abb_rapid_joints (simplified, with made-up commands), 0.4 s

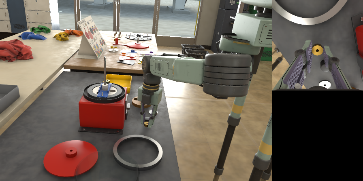R joints -70 103 97 143 -92 -75 -140, 523 0 54, 1 0 -100, 93 -37 1, 23. Torso joints 615. Base. Camera 568 794 554, 1 -91 -42, -100 -4 6
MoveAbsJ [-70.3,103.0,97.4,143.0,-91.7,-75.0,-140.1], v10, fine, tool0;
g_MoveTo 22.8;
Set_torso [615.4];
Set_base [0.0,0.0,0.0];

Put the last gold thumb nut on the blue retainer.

MoveAbsJ [-67.1,107.3,84.4,131.4,-106.6,-82.5,-127.9], v300, fine, tool0;
g_MoveTo 0.0;
